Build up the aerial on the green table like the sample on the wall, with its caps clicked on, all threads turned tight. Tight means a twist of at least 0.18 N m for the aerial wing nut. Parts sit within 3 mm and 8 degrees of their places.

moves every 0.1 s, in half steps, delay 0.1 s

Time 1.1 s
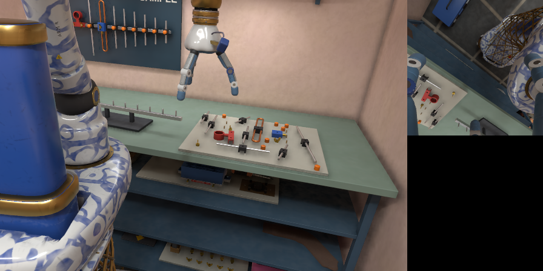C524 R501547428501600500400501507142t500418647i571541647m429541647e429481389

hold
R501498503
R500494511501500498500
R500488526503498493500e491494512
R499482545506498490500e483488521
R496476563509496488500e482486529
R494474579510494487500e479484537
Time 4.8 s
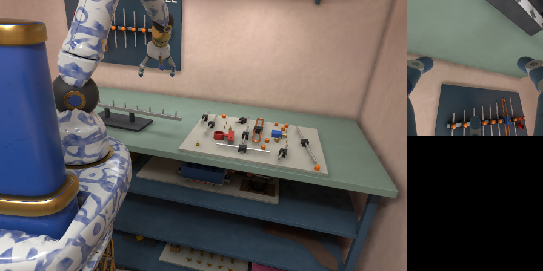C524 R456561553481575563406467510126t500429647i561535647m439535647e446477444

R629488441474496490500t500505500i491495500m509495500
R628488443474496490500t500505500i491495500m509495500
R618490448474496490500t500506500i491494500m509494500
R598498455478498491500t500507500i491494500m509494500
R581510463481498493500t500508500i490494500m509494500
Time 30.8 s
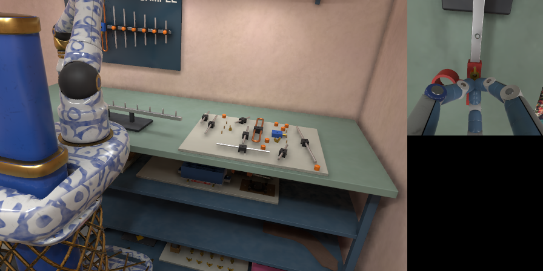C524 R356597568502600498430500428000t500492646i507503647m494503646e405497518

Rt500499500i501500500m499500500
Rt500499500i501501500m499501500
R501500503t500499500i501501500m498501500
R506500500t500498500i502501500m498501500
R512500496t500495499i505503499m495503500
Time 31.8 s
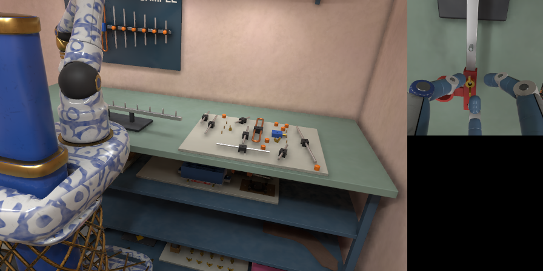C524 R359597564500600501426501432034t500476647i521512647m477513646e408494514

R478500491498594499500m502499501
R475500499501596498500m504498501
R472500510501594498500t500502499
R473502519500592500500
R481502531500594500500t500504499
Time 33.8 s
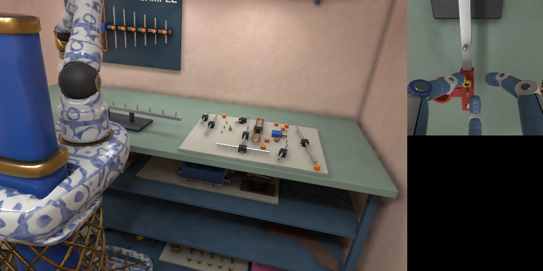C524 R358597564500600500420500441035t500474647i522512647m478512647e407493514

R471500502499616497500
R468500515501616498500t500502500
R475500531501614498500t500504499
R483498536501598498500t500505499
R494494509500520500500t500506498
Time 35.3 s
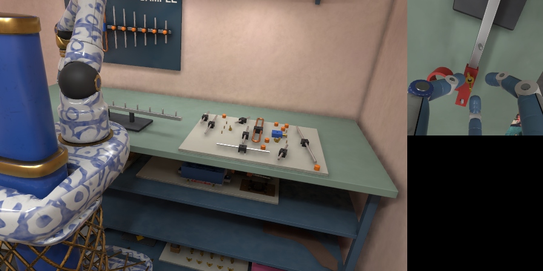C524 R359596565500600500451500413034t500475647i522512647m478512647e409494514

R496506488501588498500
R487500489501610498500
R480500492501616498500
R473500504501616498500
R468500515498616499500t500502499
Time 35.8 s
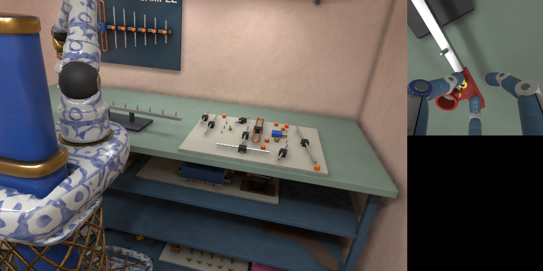C524 R356597563500600501402500480036t500473647i522512647m478512647e402492511

R473502530500616500500t500503499
R483500536501598498500t500505499
R494492509500520500500t500506498
R505486476501436503500t500508498
R520484467501396503500t500507498
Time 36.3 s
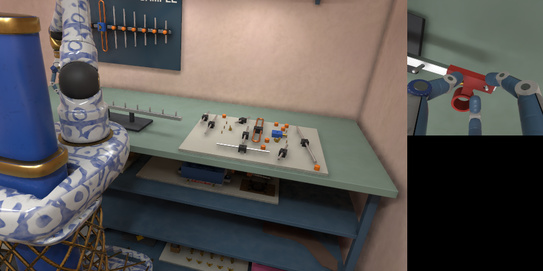C524 R351596567500600500408500540035t500474647i522512647m478512647e394495512

R527488476499388502500t500502500
R528494490499388502500t500498501
R526496500499390502500
R519498507499390502500
R510502513499396502500t500499500
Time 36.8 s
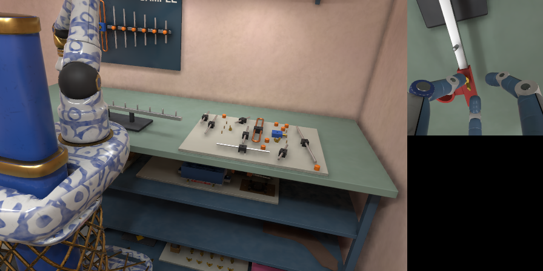C524 R358594563500600500414500449033t500476647i522512647m478512647e405491511

R503512510499428502500t500499500
R499518502
R499514493501536498500
R496506488501590498500
R487500490501612498500
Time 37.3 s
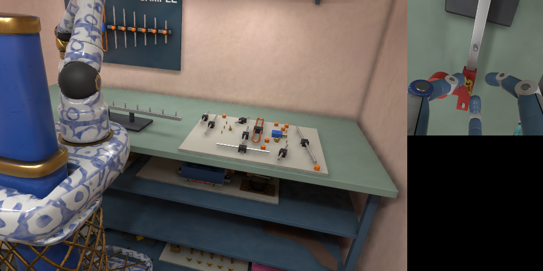C524 R359597564500600500442500419034t500475647i522512647m478512647e408494514

R480500492501616498500
R473500504501614498500
R470500516499614497500t500502499
R475500531499614497500t500504499
R481500536500598500500t500505498
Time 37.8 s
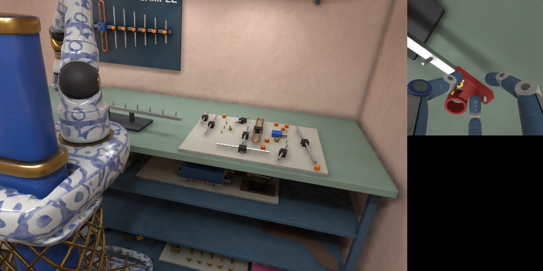C524 R353597565501600500403501524037t500471648i522512647m478512647e397493511

R494494509502520501500t500506498
R504486478501436503500t500507498
R519482469501396503500t500507498
R527486474501388503500t500502500
R529494488499388502500t500498501
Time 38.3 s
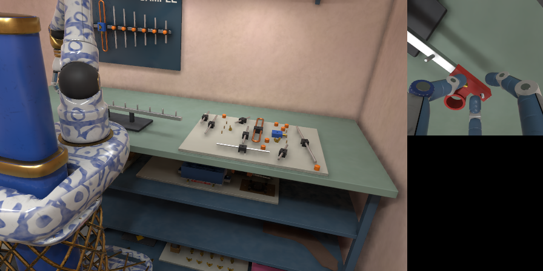C524 R354595564500600500400500499032t500478646i522512647m478512647e398492510

R526498500499390502500
R518500509499390502500
R510500513500398500500
R503500508500436500500
hold
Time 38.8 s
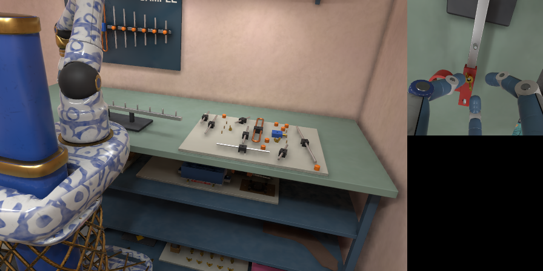C524 R359594565500600500445500416034t500476647i522512647m478512647e408493513

hold
R500500500500500500500
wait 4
R499500497
hold
hold
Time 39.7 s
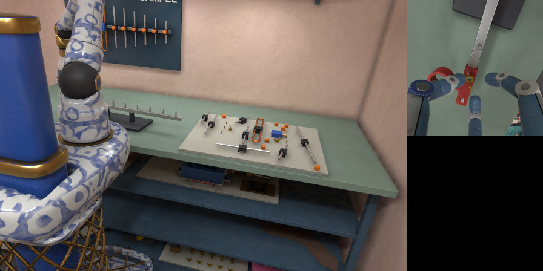C524 R359595564500600500449500414034t500476647i522512647m478512647e409493514

hold
R500510500500498500500
R498518499500504500500
R497514497500546500500
R495506491500590500500
R487502489501610498500
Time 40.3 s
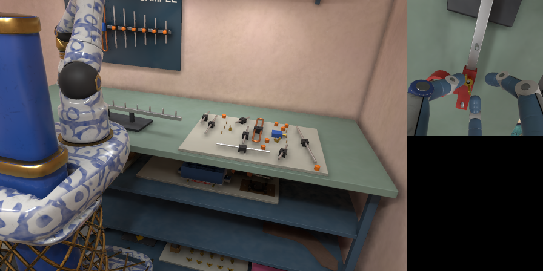C524 R358597564500600500437500422034t500475647i522512647m478512647e407494514

R480500492499614497500
R473500504499616497500
R469500518501616498500t500502499
R475500531501614498500
R483500536500600500500t500504498
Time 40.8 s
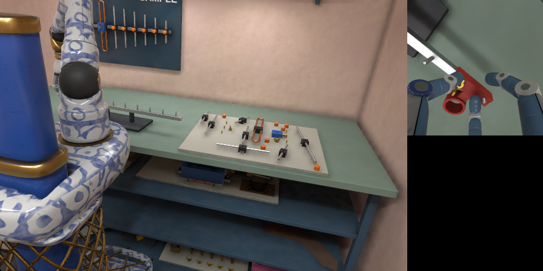C524 R353597565500600500402500518036t500472648i522512647m478512647e397493511

R494494509500520500500t500506498
R505486476501434503500t500507498
R518482466501396503500t500506498
R526486474499390502500t500501500
R527494487499388502500t500498501
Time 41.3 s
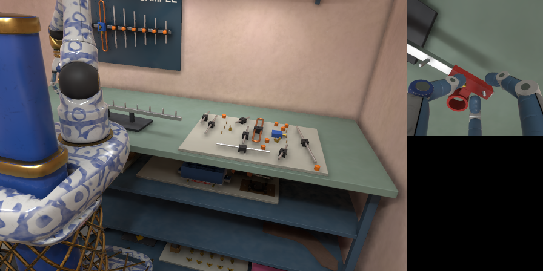C524 R353595564500600500401500515033t500477646i522512647m478512647e397492510

R526498500499390502500
R519500507499390502500
R511502511499396502500
R505510509500430500500
R501516503
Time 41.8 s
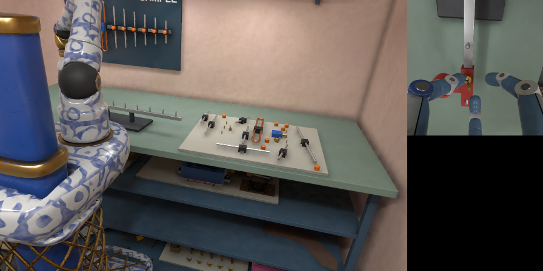C524 R358595564500600500437500422034t500475647i522512647m478512647e407493513

R498514495500534500500
R494506489500588500500
R487502490501612498500
R479502494501616498500
R473500504501616498500
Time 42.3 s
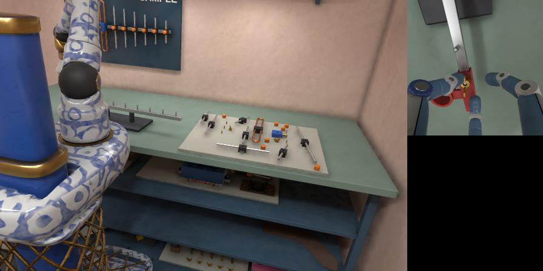C524 R357598563500600500411500454035t500474647i522512647m478512647e404493512

R470500516499616497500t500502499
R475500531498616499500t500504499
R483498536500600500500
R494494509502522501500t500506498
R503486475502436501500t500507498
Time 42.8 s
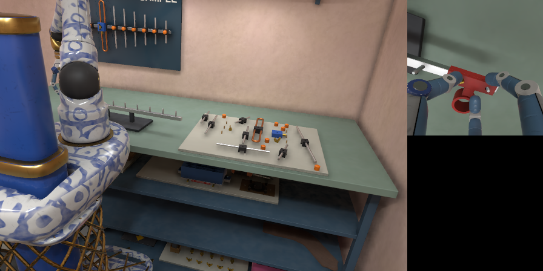C524 R352598568500600499412500547037t500471648i522512647m478512647e393495512

R518482466501398503500t500506498
R526486474499390502500t500501500
R529494488499388502500t500498501
R526498500499388502500
R519500507499390502500
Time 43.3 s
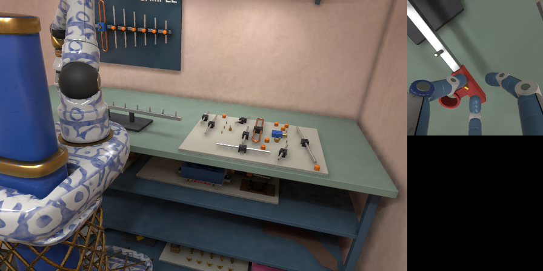C524 R356595563500600500404500473033t500477646i522512647m478512647e402491510

R511502511500396500500t500499500
R503510508500428500500
R501518503
R498514495500536500500
R496506490501588498500
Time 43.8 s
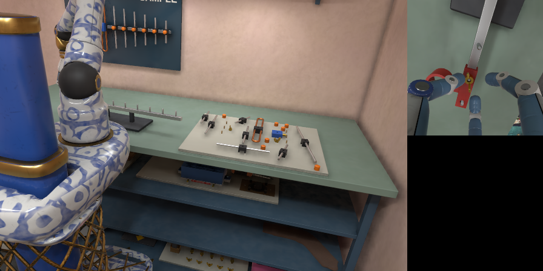C524 R359597564500600500447500415034t500475647i522512647m478512647e408494514

R487500490501612498500
R479500494501616498500
R473500504501616498500
R468500515499618497500t500503499
R475502531498616499500
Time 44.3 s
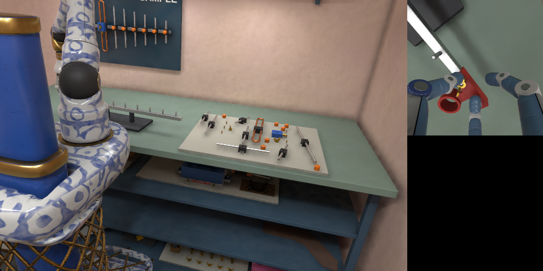C524 R354598564500600501400500495036t500472647i522512647m478512647e399492511

R483500536500600500500t500505499
R496492509502520501500t500506498
R505486476502436501500t500507498
R518484466501396503500t500506498
R526488474499390502500t500501500
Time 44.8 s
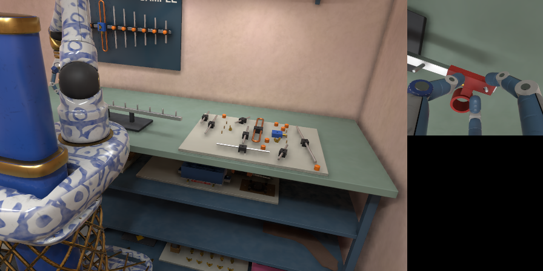C524 R351596566500600500406500535033t500476646i522512647m478512647e395494511

R529492488499390502500t500498501
R526496500499390502500t500497501
R519500507499390502500
R509504510499396502500
R503510508500428500500
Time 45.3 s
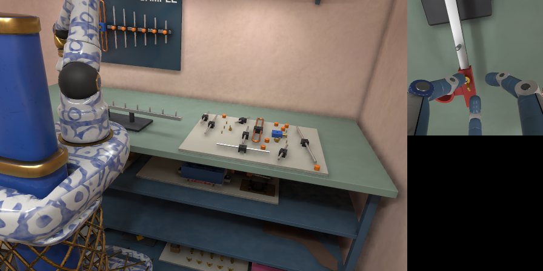C524 R358595564500600500423500436034t500476647i522512647m478512647e406492512

R501516503
R498514495500536500500
R496506490500590500500
R487500490501612498500
R479502494499616497500
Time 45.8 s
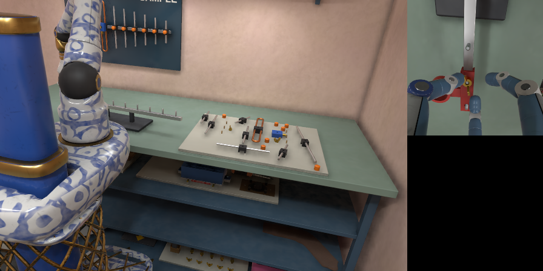C524 R358598564500600500423500436035t500474647i522512647m478512647e405493513

R473500504499616497500
R470500516501616498500
R475500531501614498500t500504499
R483500536500598500500
R494494509502522501500t500506498
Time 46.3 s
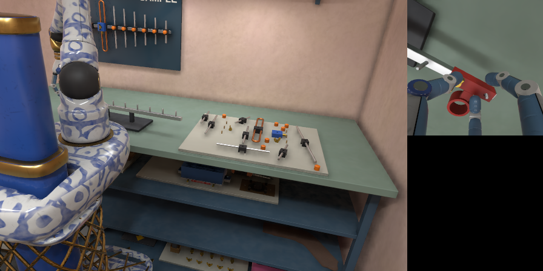C524 R352598567500600500408501538037t500471648i522512647m478512647e394494512

R505486476502436501500t500507498
R523482470501396503500t500506498
R535486484499390502500t500501500
R524492505499390502500t500498501
R505496519499398502500
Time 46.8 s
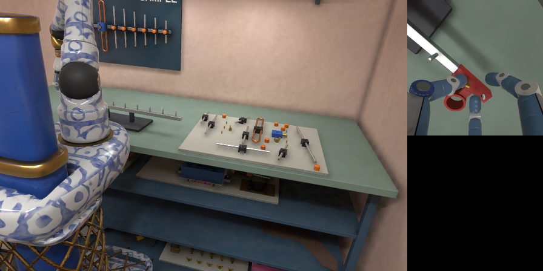C524 R355595564500600500400500493032t500478646i522512647m478512647e400492510

R500500515500436500500
R500500506500478500500t500499500
hold
hold
R502500501500508500500t500503500i497499500m503498500
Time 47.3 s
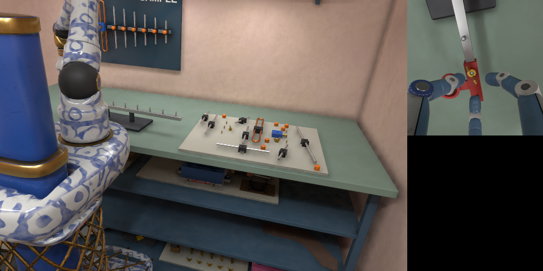C524 R356595567500600500415500447034t500475647i522512647m478512647e403494513

R504500501500514500500t500505500i495497500m505497500
R504500501500514500500t500505500
R502502501500514500500t500501499i498499499m501499499
R501502503500512500500t500508497i490495496m510494496
R503500503500512500500t500502500i498499500m502499500
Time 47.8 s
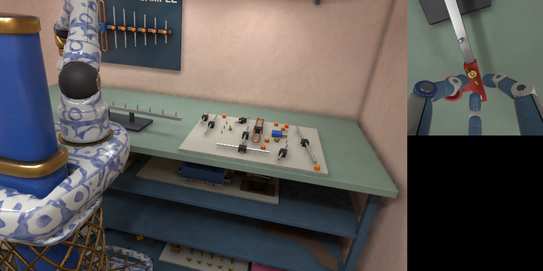C524 R357595567500600500410500456024t500480647i518510647m483510647e403494513

R503500503500512500500t500507498i491495496m509495496
R504500501500512500500t500514493i482489489m518490489
R504500501500510500500t500498501i503501501m497502501
R503502503500506500500
R501506503i509506505m491506505
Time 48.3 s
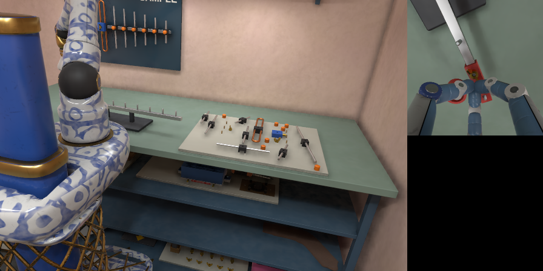C524 R357595568500600500406500466000t500490643i507503642m494503641e403494513

R500512500500502500500
R501512498500506500500
R502510501501516498500
R503504503501546498500
R505500504500576500500
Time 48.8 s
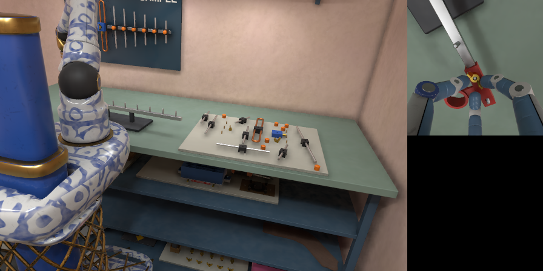C524 R358598568500600500404500473019t500482646i515509646m485509646e402495514

R507500503500594500500
R507500503499602497500
R508500501499604497500
R507500499501604498500
R508500497501600498500i498501499
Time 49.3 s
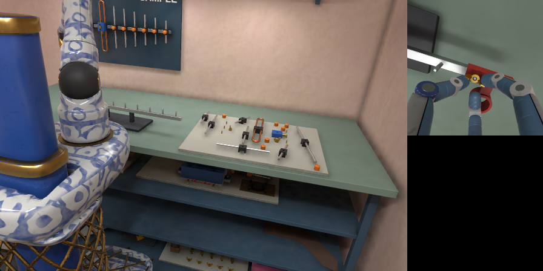C524 R359598569500600500417500556021t500482646i517509647m485509646e397493511

R506500496501594498500i497501499
R503500497501578498500
R503498497500560500500i496501499
R501500496500554500500i495501499
R501500496501554498500t500499501i494501499
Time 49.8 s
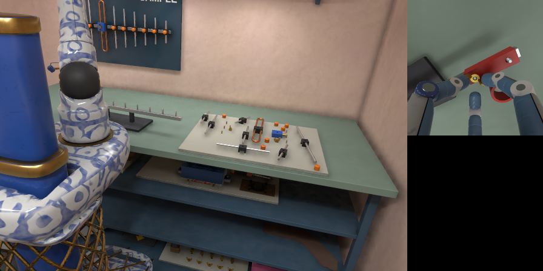C524 R361598568500600500481500598021t500483646i519508647m485509646e392492508

R500500496501552498500i493501499
R499500497500550500500i491502498
R498500499500538500500i490502498
R496500499500524500500t500497501i488502497
R496502499500520500500
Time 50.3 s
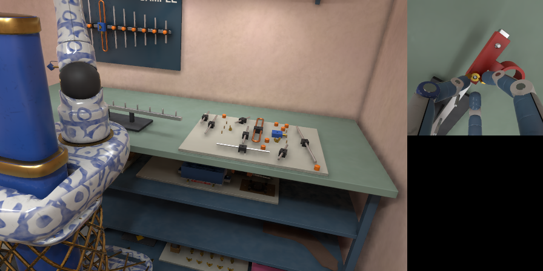C524 R362598567500600500526500597022t500483646i521508648m485509646e390491506

R496502500500520500500i487503496
R499500502500496500500i486503496
R499500502t500496501i485503496
Ri484503495
hold
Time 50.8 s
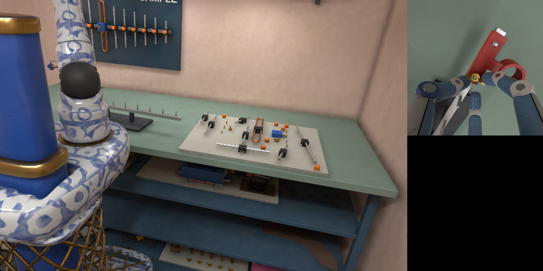C524 R362598567500600500531500595021t500483646i519508648m485509646e390491505

Ri484503495
R500500500500494500500t500494501i485504495m498501500
R497500503500464500500t500493501
R496500505500444500500i485505494
R499500504500462500500t500494502i487504495
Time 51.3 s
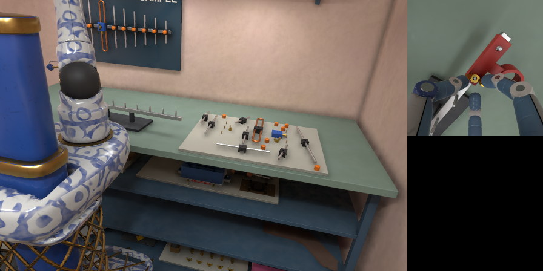C524 R361598568500600500512500599022t500480646i515510647m483509646e390491506

R501498503500488500500i490503496
Ri492502497
Rt500501500i493502497
R504494501t500497500i497504498m496502501
R504480501t500497499i499504498m496502500
R507466499500504500500t500498499i500504498
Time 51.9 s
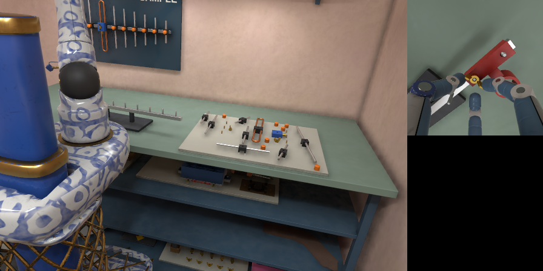C524 R361598568500600500501500600026t500476648i512514645m483510646e391491507

R524454494500508500500t500501499i507498501
R549452490500516500500t500502500i509496503
R587466483500528500500t500502500i508496503
R617486476500538500500i505498502
R631496473498542499500
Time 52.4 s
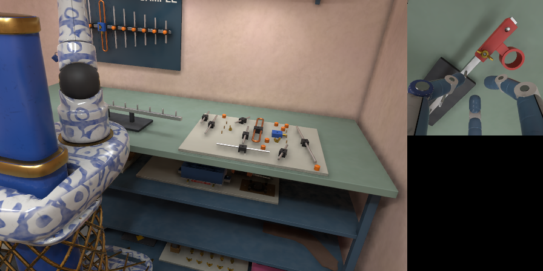C524 R373587566500600500514500599032t500475647i518513646m479512646e397485500

R638498473499544497500
R638500471499546497500
R641500470498546499500
R641498470498546499500
R640498472499546497500
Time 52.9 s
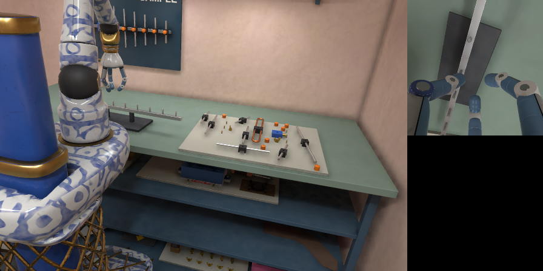C524 R410587558499600500553500585032t500476647i520512647m479512646e409479491

R640500472499546497500
R638500473499544497500
R640500472499544497500
R640500472501544498500
R638500473501546498500
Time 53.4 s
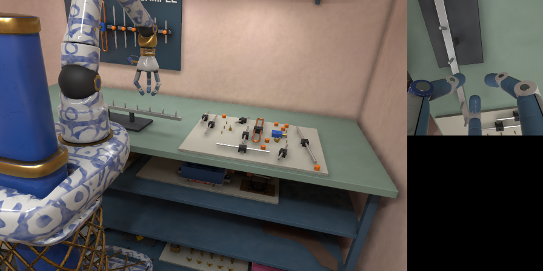C524 R449587550500600500584501554032t500476647i520512647m479512646e419479490

R640500474499546497500
R640500472499544497500
R636500472501544498500
R626500475501540498500
R619504476501538498500
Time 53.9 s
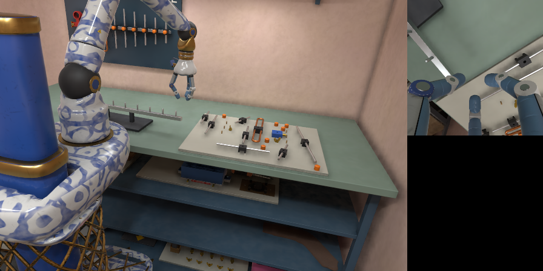C524 R487587542499600500599501514032t500476647i520512647m479512646e433484497

R615522477499538497500
R612540478499540497500
R608556478501540498500
R601560480501538498500
R584554484501532496500
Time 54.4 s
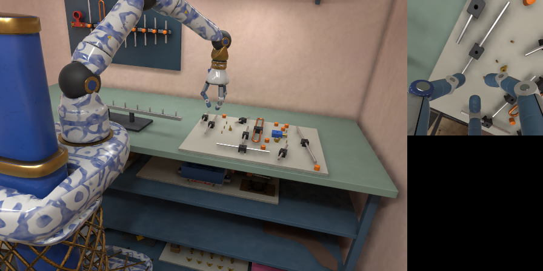C524 R519594535499600499597501477032t500476647i520512647m479512646e452499505

R562544490501524496500
R540530492501516498500
R523518496501510498500
R509508499
hold
